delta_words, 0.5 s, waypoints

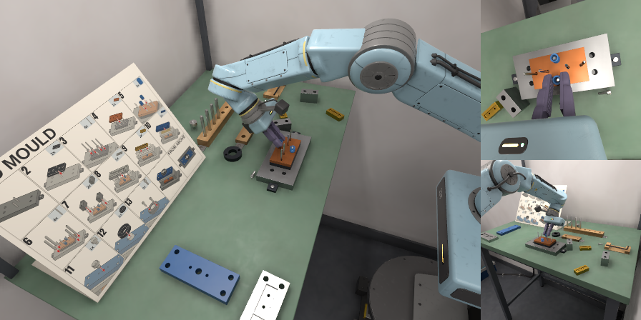R 65 502 552, 60 76 -27, -41 0 -91, 12. Camera 570, -5 71 70, 100 6 0

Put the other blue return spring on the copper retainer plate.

R down 12 tipaway 0 close 12
